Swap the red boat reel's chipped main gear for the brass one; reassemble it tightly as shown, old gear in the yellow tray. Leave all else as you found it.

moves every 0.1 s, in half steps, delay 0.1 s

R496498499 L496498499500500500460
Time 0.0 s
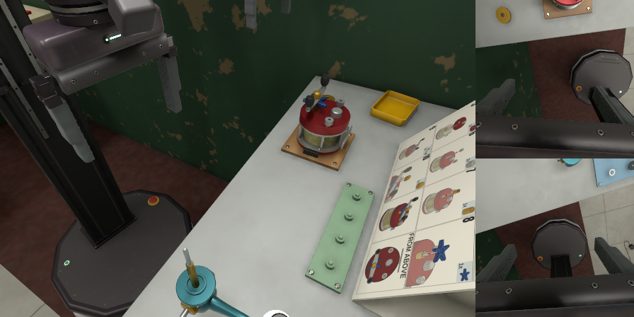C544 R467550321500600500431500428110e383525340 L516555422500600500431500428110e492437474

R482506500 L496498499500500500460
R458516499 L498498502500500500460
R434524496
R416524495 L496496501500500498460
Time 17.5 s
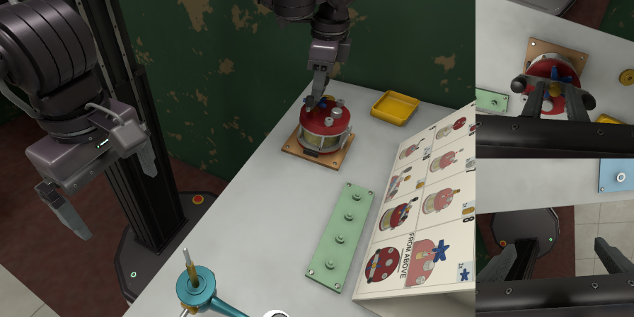C544 R456576314500600500448500415110e389506373 L541585391500600500535500594028e484528447

hold
L497498501500550500500
L497498501500600500500
L497498501500614500500
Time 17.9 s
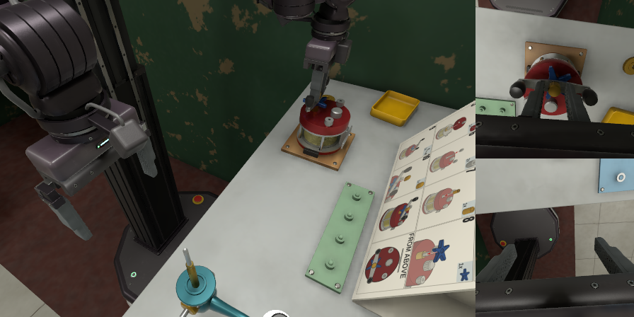C544 R456576314500600500448500415110e389506373 L541585391500600500567500574028e481527448

L498498499498614499500
L500500500498614499500
L499500502500614500500
L497498501500614500500
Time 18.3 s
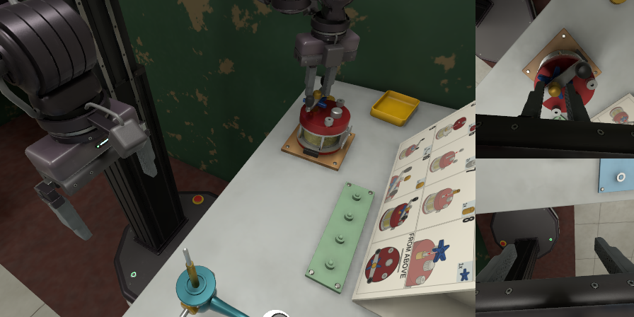C544 R456576314500600500448500415110e389506373 L541585391500600500600500506028e476527448

L497498501500614500500
L500498500500612500500
L498500499500612500500
L497500501498614499500
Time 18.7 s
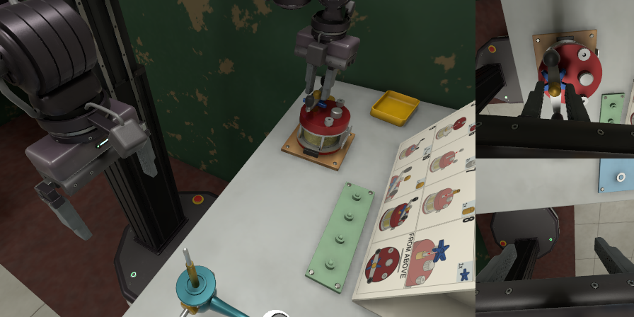C544 R456576314500600500448500415110e389506373 L541585391500600500568500427028e473526449

L499498502500614500500
L498498499500614500500
L500500500500614500500
L499500502500614500500
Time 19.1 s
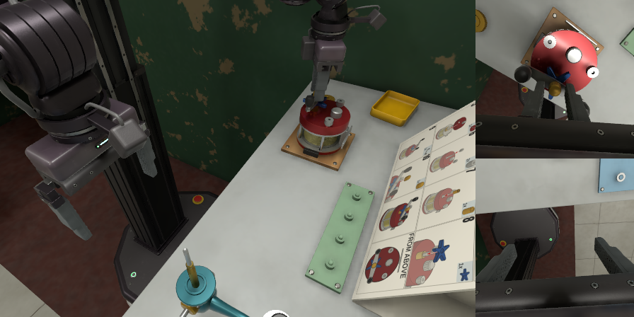C544 R456576314500600500448500415110e389506373 L540585391500600500485500401028e470525447

L500498500500614500500
L498498499500614500500
L497500501500614500500
L497500501500614500500
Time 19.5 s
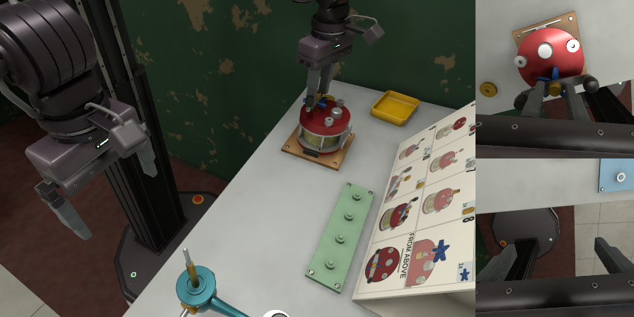C544 R456576314500600500448500415110e389506373 L541585391500600500414500449028e469526445

L497498501500614500500
L499498502500614500500e511504470
L500500500500614500500
L498500499500614500500
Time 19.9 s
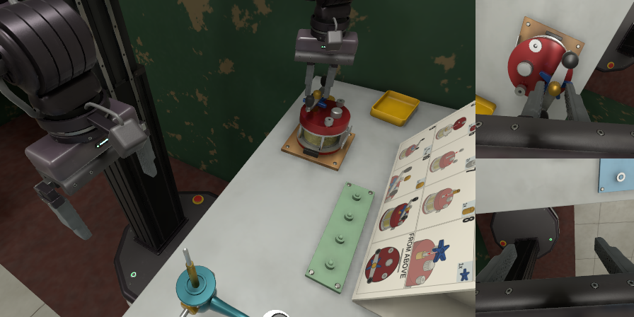C544 R456576314500600500448500415110e389506373 L541585391500600500406501535028e470526440

L497500501502614501500
L499498502500614500500e508504477
L497498501500614500500e501502490
L498498499500614500500e501500498
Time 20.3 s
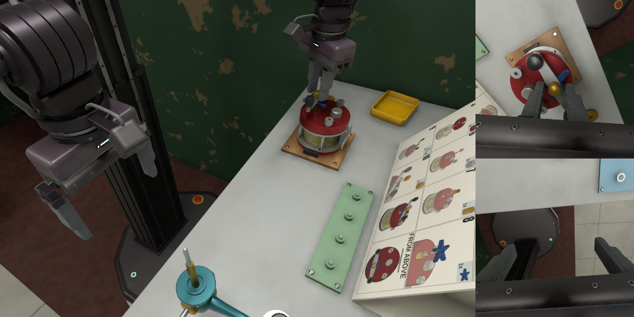C544 R456576314500600500448500415110e389506372 L541585391500600500478500598028e472527434

L498498499500614500500e501500498
L497500501500616500500e500500500
L499500502500606500472e499502502
L499498502500564500500
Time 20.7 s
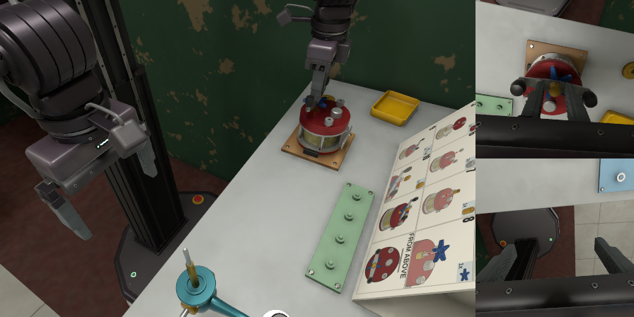C544 R456576314500600500448500415110e389506372 L541585391500600500560500580028e472527434

L497498501500522500500
hold
hold
hold
hold
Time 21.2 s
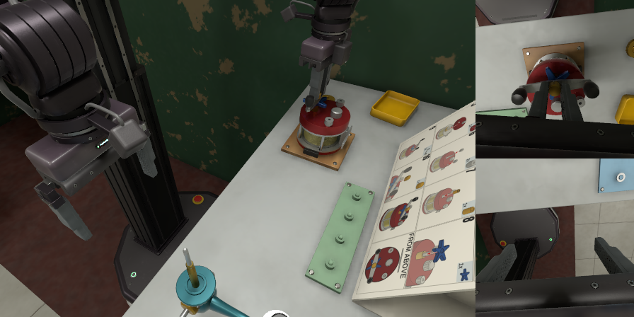C544 R456576314500600500448500415110e389506373 L541585391500600500567500574016e472527434

hold
L497500501500452500500
L497500501500402500500
L497500501500386500500
L497500501500384500500
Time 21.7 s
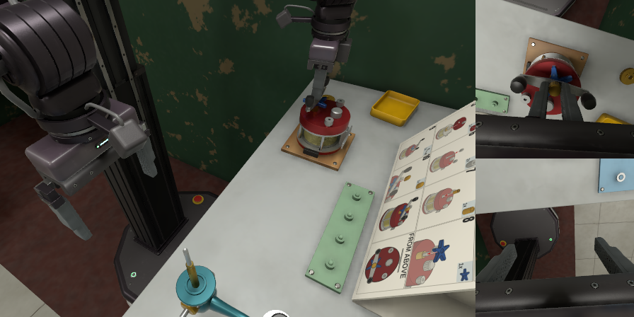C544 R456576314500600500448500415110e389506373 L541585391500600500526500597016e471527436

L497500501500384500500
L497500501500386500500
L497500501500386500500
L497500501500384500500
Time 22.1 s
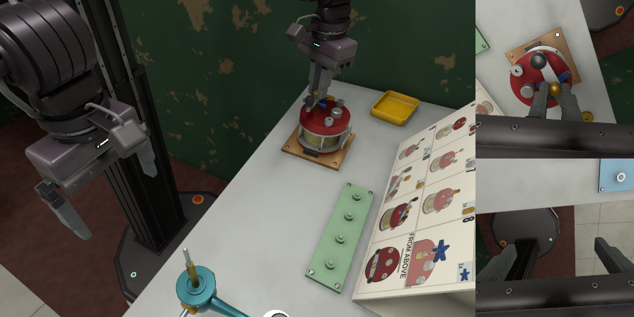C544 R456576314500600500448500415110e389506373 L541585391500600500432500574016e469526442

L497500501500384500500
L497500501500386500500
L497500501500386500500
L497500501500386500500
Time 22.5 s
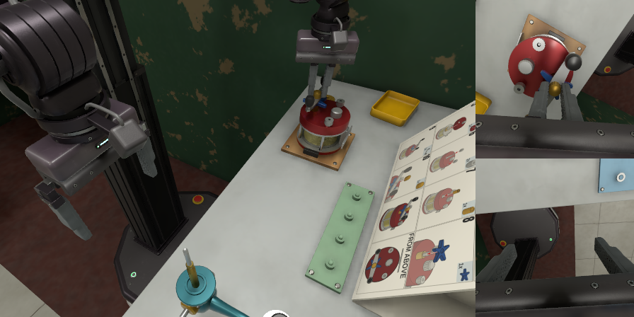C544 R456576314500600500448500415110e389506373 L541585391500600500400500493016e469525446

L499500502500386500500
L499500502500386500500
L499500502500386500500
L499500502500386500500
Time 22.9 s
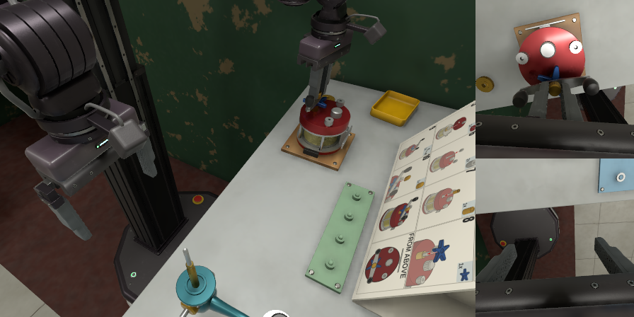C544 R456576314500600500448500415110e389506373 L541585391500600500433500426016e470525447

L499500502500384500500
L499498502500386500500
L499498502500386500500
L499498502500386500500
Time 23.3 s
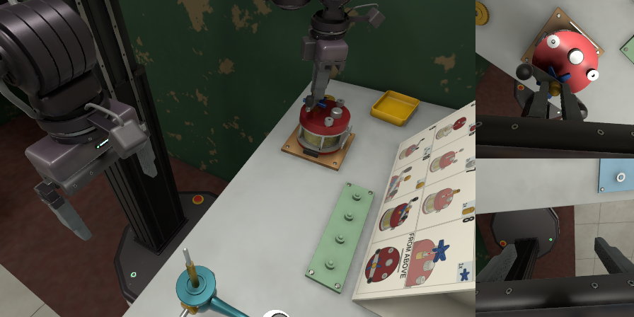C544 R456576314500600500448500415110e389506373 L541585391500600500516500401016e473526448

L499498502500386500500
L499498502500386500500
L499498502500386500500
L499498502500386500500
